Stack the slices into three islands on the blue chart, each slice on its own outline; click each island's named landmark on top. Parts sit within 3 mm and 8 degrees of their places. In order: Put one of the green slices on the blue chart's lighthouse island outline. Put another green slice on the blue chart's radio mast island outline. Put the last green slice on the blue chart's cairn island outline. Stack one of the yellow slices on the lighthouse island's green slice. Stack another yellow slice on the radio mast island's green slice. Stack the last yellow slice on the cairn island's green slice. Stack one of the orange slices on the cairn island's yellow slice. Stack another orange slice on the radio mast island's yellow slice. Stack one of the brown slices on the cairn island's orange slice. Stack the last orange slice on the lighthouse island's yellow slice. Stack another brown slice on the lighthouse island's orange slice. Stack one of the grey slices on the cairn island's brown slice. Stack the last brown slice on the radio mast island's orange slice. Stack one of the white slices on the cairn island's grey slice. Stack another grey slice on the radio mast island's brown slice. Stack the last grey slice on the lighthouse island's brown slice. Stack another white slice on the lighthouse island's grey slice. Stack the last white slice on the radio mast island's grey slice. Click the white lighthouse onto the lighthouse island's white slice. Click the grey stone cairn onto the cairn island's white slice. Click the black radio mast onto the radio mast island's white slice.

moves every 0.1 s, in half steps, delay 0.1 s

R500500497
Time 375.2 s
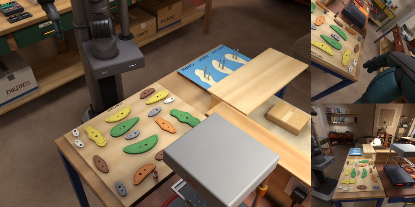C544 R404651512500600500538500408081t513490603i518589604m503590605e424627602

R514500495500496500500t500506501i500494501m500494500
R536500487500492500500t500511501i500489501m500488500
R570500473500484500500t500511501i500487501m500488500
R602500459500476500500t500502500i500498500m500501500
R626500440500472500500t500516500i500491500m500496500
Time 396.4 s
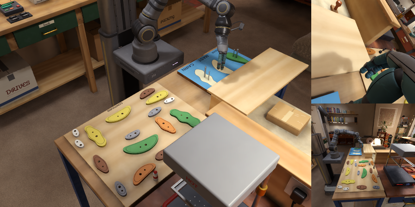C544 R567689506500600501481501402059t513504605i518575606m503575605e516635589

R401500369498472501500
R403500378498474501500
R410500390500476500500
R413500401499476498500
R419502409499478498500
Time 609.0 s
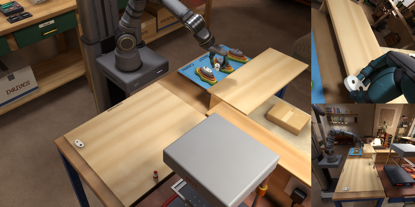C544 R566689505499600499598500482017t512525604i517555605m503554605e487631564

R591506637502428499500
R586510641502428499500
R582514641502430499500
R575520642502432499500
R567526638500434500500
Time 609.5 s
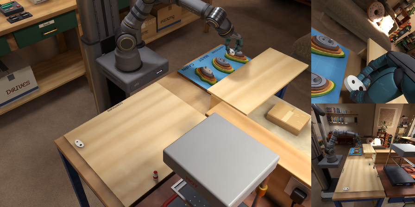C544 R588691539500600499591500541017t512525604i517555605m503554605e501638566

R556532624502440499500
R547540606502448499500e554548514
R533546581502462499500
R524548560500472500500
R513544536500484500500
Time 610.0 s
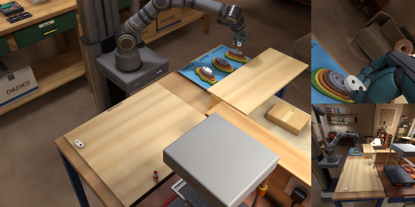C544 R599698561500600499570500572017t512525604i517555605m503554605e510646568

R506536518502490499500
hold
R500508500
R499500498500500500500
R499500498
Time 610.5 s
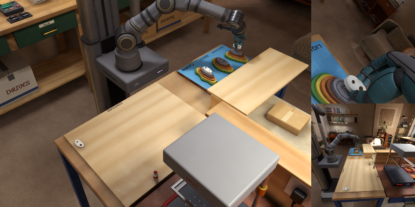C544 R601705567500600500564500577017t512525604i517555605m503554605e513650569

hold
hold
hold
hold
R498498497
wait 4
R499502498500502500500
R496504498
R496508498
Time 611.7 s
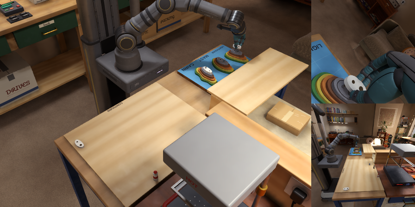C544 R601705566500600500564500577017t512525604i517555605m503554605e513649569

R496510498500502500500
R499514498
R499514498
R499514498
R499512498
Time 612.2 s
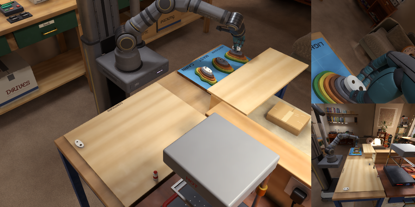C544 R601708566500600500565500576017t512525604i517555605m503554605e513649569

R499512498
R499510498
hold
hold
hold
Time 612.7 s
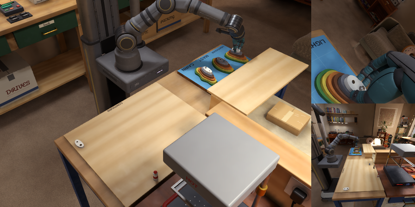C544 R601711566500600500565500576017t512525604i517555605m503554605e513650569

Rt501514495i500490497m501496498
Rt500505499i500497499m500499500
Rt500499500i500501500m500501500
Rt500499500i500501500m500501500
Rt500498500i500502500m500502500
Rt500498500i500502500m500502500
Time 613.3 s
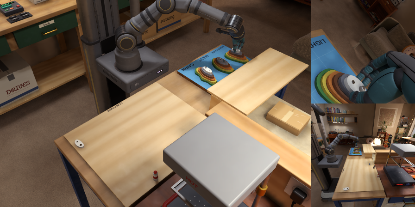C544 R601711566500600499565500576020t512523604i517556605m503555605e513650569

Ri500502500m500502500
Rt501498500i500501500
R499496498t501498500i500501500m500502500
R498474494502502499500t501496500i500503500m500504500
R492450483502506499500
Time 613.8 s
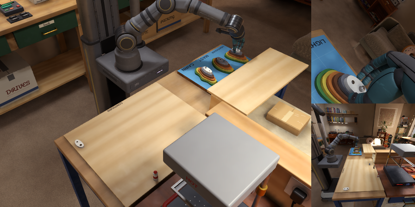C544 R601710566500600500565500576026t512520604i517559605m503559605e513650569

R471434446500522500500
R449436408500542500500t500499500m501500500
R429450376500556500500t500501500m500499500e431438493
R418466361500564500500e427444491
R411480359501566502500e429452490
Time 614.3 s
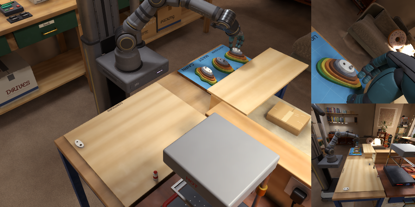C544 R592698550501600500582500557031t513518604i517561605m503561605e504641568

R407488360501566502500e432458487
R402494361500566500500
R398498362498566501500
R396500366498566501500t500499500
R393500368498566501500
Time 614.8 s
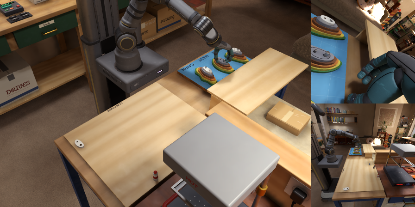C544 R571697521500600500599499511030t513518604i517561605m503560605e489632565

R389500373500568500500
R386498376500568500500e451486490
R381498380501568502500
R378500382500566503500
R376500386498566501500
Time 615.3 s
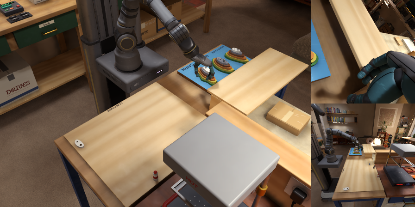C544 R543697491500600501590500457031t513518604i517561605m503560605e476628562

R371500390498566501500
R369500394498566501500e491500495
R365498397498566501500e513504497
R363500401498568501500e532506495
R361500405500568500500
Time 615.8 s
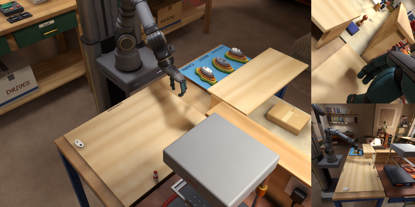C544 R517697471501600500562500422031t513518604i517561605m503560605e473627560

R357502411501568502500
R355504415500566503500
R352508420500566503500
R352510423498566501500
R348514428498568501500e547538430
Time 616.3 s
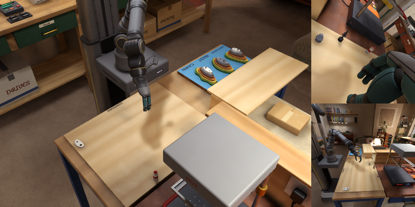C544 R482698451500600500512500401031t513518604i517561605m503560605e484631552

R347518434498566501500e542546420
R345522438500566500500
R345528441500566500500
R347536446500564500500
R351544451498562501500
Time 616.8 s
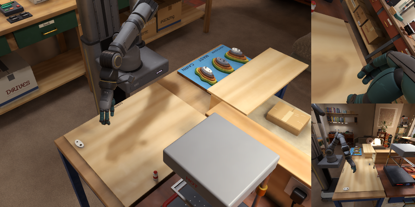C544 R449703438501600500462501407031t513518604i517561605m503560605e489642533

R365554460498556501500
R384562468498548501500
R416568477498536501500
R442566484498524501500
R467558490500514500500e495542468
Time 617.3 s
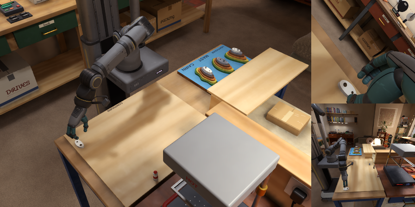C544 R425716432500600500434500425031t513518604i517561605m503560605e485656517

R481544495501508502500e498530478
R493526498e501518489
hold
R500502500
hold
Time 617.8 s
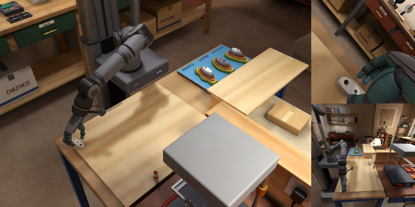C544 R422721431500600500431500427031t513518604i517561605m503560605e484659514

hold
R502510499
R502520499499500498500
R503520500
R502512499t500503500i500497500m500497500
R500504500t500505500i500495500m500495500
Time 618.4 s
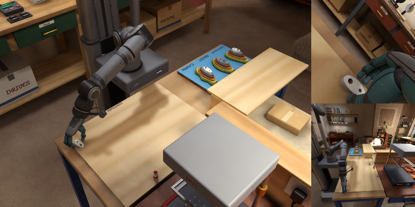C544 R423724431500600500431500427030t513518604i517561605m503560605e484660514

R500504500t500505500i500495500m500495500
Rt500504500i500495500m500495500
Rt500504500i500496500
Rt500504499i500497499m500499499
Rt501511497i500493498m500497499
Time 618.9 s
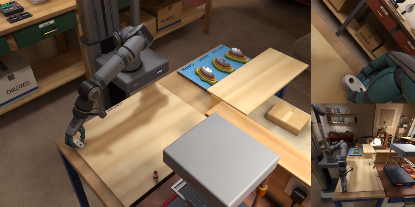C544 R423725431500600500431500427020t513523605i517555606m503554605e484660514

Rt502518494i500489496m501495498
Rt502519494i500488496m501494498
Rt502519494i499487496m500493498
Ri499487496m500493497
R501500502
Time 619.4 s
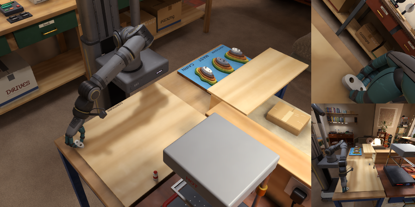C544 R423725431500600500431500427017t513525604i517555605m503553605e484660514

hold
hold
hold
R503478500
R508452504
R530420520500502500500
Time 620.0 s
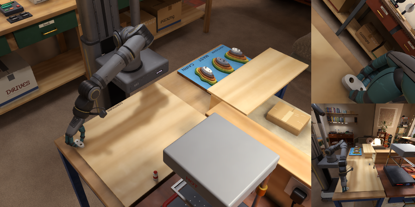C544 R423722432500600500431500427017t513524604i517554605m503553605e485659515

R558406539500504500500
R588414558500506500500e573462575
R608434571500506500500e586472588
R618456578500508500500
R625472583503508500500
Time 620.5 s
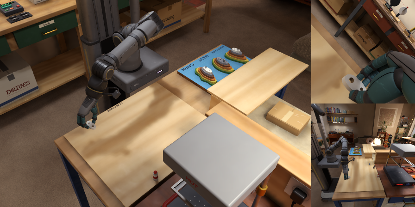C544 R439706442500600499429500429017t513524604i517554605m503553605e495652526

R629482585503508500500
R633488587503508500500e580524613
R637494589500508500500
R637496589500510500500
R638498590502510499500
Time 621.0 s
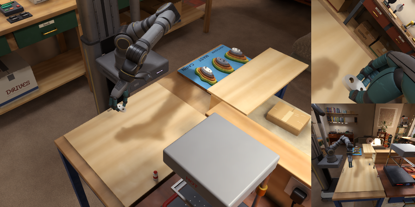C544 R470703462500600499425499434017t513524604i517554605m503553605e516656555

R635500590503510500500
R633500587503508500500e529550599
R625500583501508502500e520550591
R613500574e512544574
R599500565502506499500
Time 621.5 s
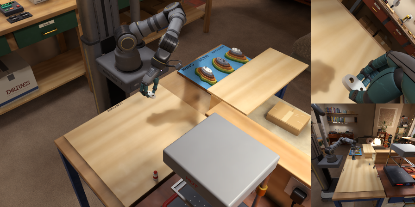C544 R496703478500600499421499439017t513524604i517554605m503553605e522664573

R583500552502506499500
R566500543
R549500530
R533500520
R517500509
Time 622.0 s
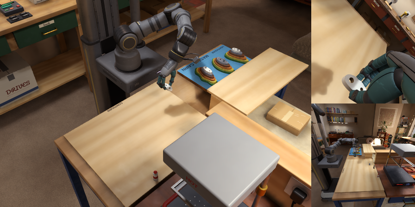C544 R511703489500600500419500441017t513524604i517554605m503553605e522670583

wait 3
R499500498
hold
hold
R498500497500502500500
hold
hold
